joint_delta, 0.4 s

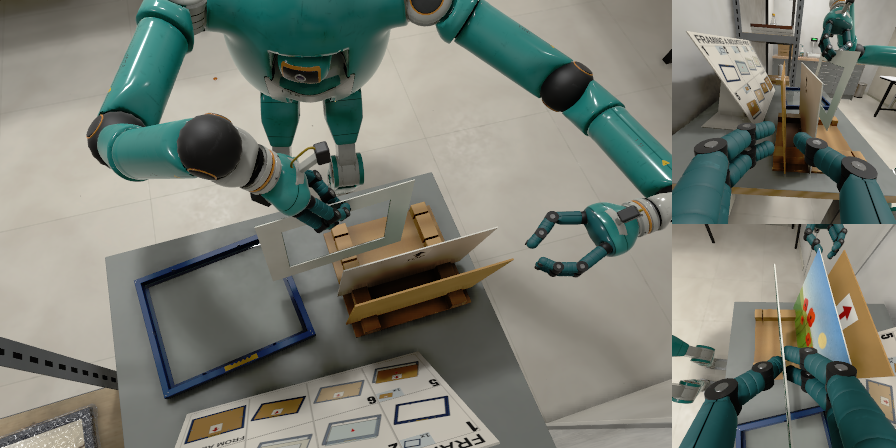R joints 108 40 -32 83 99 -94 53, 541 31 238, -3 63 -78, 97 21 13, 0, tips 0 -7 145, 12 6 146, -12 6 146. L joints 68 71 -11 53 -41 91 -167, 604 365 167, 23 -95 -23, -97 -24 2, 19, tips 0 19 146, 12 -18 146, -12 -18 146. Torso joints 368. Camera 852 1 858, -42 4 -91, 6 100 2

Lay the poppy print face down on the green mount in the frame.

R392646583644531520441500t500521488i500482491m500485493 L655552416571404521653499t500500500i500500500m500500500
